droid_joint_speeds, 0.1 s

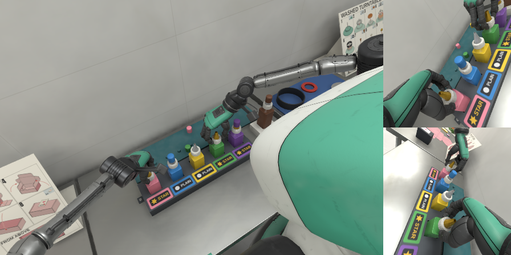R joints 99 48 -113 100 111 -38 -36, 481 -94 122, -1 0 -100, 29 96 -1, 27, tips 15 25 124, 24 67 125, 6 68 125, -10 40 59, -21 40 54. L joints 104 62 -119 116 63 -37 36, 480 177 123, -1 1 -100, -86 52 1, 27, tips 15 -25 124, 23 -68 126, 6 -67 125, -10 -40 59, -21 -40 54. Torso joints 285. Base. Camera 45 194 776, 61 -27 -74, -50 -86 -10

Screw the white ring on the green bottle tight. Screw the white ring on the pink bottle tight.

[0.50, -0.02, -0.60, 0.46, -1.48, 0.50, 2.45, 0.87, 0.000, 0.000, 0.000, 0.000, 0.000, 0.000, 0.000, 0.000, 0.000, 0.000, 0.000, 0.000, 0.000, 0.000, 0.000, -0.08, -0.06, 0.08, -0.44, 1.86, 0.18, -2.68, 0.87, 0.000, 0.000, 0.000, 0.000, 0.000, 0.000, 0.000, 0.000, 0.000, 0.000, 0.000, 0.000, 0.000, 0.000, 0.000, 0.000, 0.000, 0.000, 0.00]
